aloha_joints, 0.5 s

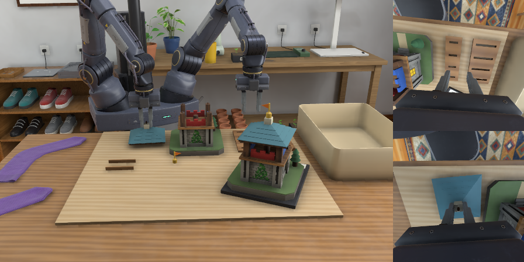R joints -36 31 -14 118 -17 42 54, 367 -75 76, 0 0 -100, 27 96 0, 20. L joints 8 33 8 82 -27 67 -10, 530 273 140, 0 0 -100, 34 94 0, 40. Torso joints 489. Base. Camera 1653 -374 588, -86 33 -38, 37 93 -2
[0.135, 0.578, 0.143, 1.425, -0.467, 1.175, -0.178, 0.37, -0.636, 0.545, -0.237, 2.051, -0.298, 0.725, 0.941, 0.18, 0.489, 0.000, 0.000, 0.000]

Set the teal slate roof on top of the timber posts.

[0.135, 0.579, 0.143, 1.425, -0.467, 1.174, -0.178, 0.37, -0.719, 0.366, -0.204, 1.850, -0.256, 1.124, 0.948, 0.00, 0.489, 0.000, 0.000, 0.000]
